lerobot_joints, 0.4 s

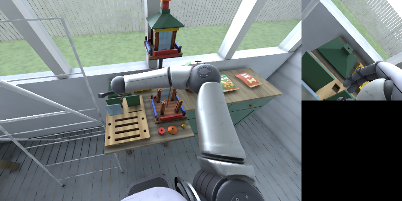R joints 109 22 66 95 -113 -62 90, 564 27 968, 2 7 -100, 100 -9 1, 16, tips 13 25 105, 20 54 105, 6 54 106, -8 34 55. Torso joints 773. Base. Head -15 51. Camera 125 -21 1440, 61 -17 -78, -27 -96 0
{"j1.pos": 109.2, "j2.pos": 21.7, "j3.pos": 65.7, "j4.pos": 95.4, "j5.pos": -113.0, "j6.pos": -61.8, "j7.pos": 89.7, "grip.pos": 20, "thumb_x.pos": 12.9, "thumb_y.pos": 24.6, "thumb_z.pos": 104.5, "index_x.pos": 20.0, "index_y.pos": 53.6, "index_z.pos": 105.0, "middle_x.pos": 5.7, "middle_y.pos": 53.5, "middle_z.pos": 105.5, "ring_x.pos": -8.3, "ring_y.pos": 34.1, "ring_z.pos": 55.4, "t1.pos": 772.9, "forward.pos": 0.0, "left.pos": 0.0, "turn_left.pos": 0.0, "pan.pos": -15.4, "tilt.pos": 51.0}

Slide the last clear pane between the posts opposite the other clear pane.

{"j1.pos": 105.1, "j2.pos": 14.9, "j3.pos": 67.7, "j4.pos": 92.2, "j5.pos": -115.2, "j6.pos": -59.5, "j7.pos": 96.8, "grip.pos": 21, "thumb_x.pos": 12.9, "thumb_y.pos": 24.7, "thumb_z.pos": 104.5, "index_x.pos": 19.8, "index_y.pos": 54.0, "index_z.pos": 105.0, "middle_x.pos": 5.7, "middle_y.pos": 53.4, "middle_z.pos": 105.5, "ring_x.pos": -8.3, "ring_y.pos": 34.0, "ring_z.pos": 54.9, "t1.pos": 773.5, "forward.pos": -0.1, "left.pos": 0.1, "turn_left.pos": 0.0, "pan.pos": -15.4, "tilt.pos": 51.0}
